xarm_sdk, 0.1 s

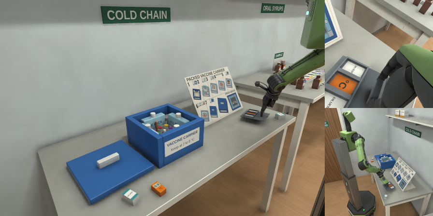R 160 -507 75, 20 -1 -98, -24 -97 -4, 21, tips 15 22 124, 14 70 125, 6 45 63, -10 42 56. Base. Camera 248 681 548, 39 -84 -39, -91 -40 -4
arm.set_servo_cartesian([160.1, -506.8, 74.8, -177.5, -11.4, -14.2])
arm.set_gripper_position(184)
arm.move_thumb(15.0, 21.7, 124.3)
arm.move_index(14.3, 70.2, 125.3)
arm.move_middle(6.2, 44.8, 62.8)
arm.move_ring(-9.9, 42.1, 56.0)
base.move(0.0, 0.0, 0.0)

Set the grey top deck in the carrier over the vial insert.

arm.set_servo_cartesian([190.7, -514.8, 83.6, -176.0, -10.8, 4.0])
arm.set_gripper_position(47)
arm.move_thumb(17.2, 50.1, 115.4)
arm.move_index(19.2, 41.3, 115.4)
arm.move_middle(6.2, 44.8, 62.7)
arm.move_ring(-9.9, 42.1, 55.9)
